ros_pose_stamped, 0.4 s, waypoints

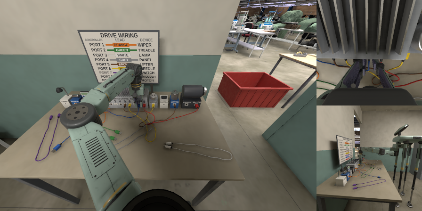R 833 133 58, 1 0 -100, 0 -100 0, 15. Base. Head 0 40. Camera 241 0 543, 77 0 -64, 0 -100 0
pose: {position: {x: 0.8331, y: 0.1329, z: 0.0576}, orientation: {x: -1.000, y: -0.002, z: -0.005, w: 0.002}}
gripper: {position: 0.0146}
base: {forward: 0.0000, left: 0.0000, turn_left: 0.000}
head: {pan: 0.000, tilt: 0.697}

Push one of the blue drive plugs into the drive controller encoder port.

pose: {position: {x: 0.8322, y: 0.1328, z: 0.0565}, orientation: {x: -1.000, y: -0.002, z: -0.006, w: 0.002}}
gripper: {position: 0.0298}
base: {forward: -0.0001, left: 0.0000, turn_left: 0.000}
